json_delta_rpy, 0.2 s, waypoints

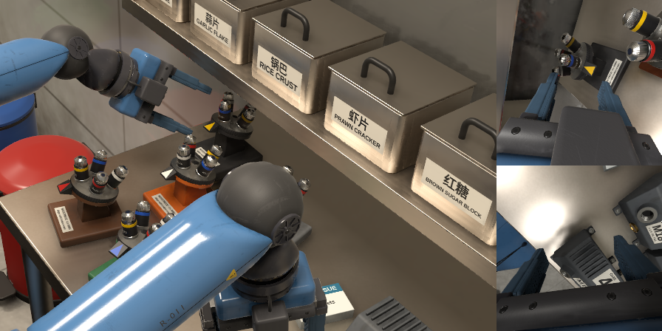R 493 -208 112, 16 6 -99, 89 -44 12, 94. L 699 231 100, 80 -23 -56, -60 -15 -79, 60. Camera 115 -607 763, 52 61 -60, 79 -61 6

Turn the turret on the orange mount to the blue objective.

{"right": {"position": {"x": -0.6, "y": -0.1, "z": 0.4}, "rotation": {"roll": 0.0, "pitch": -0.1, "yaw": 0.0}}, "left": {"position": {"x": -45.6, "y": -13.4, "z": 22.2}, "rotation": {"roll": -2.5, "pitch": 3.9, "yaw": 2.4}, "grip": 0.21}}
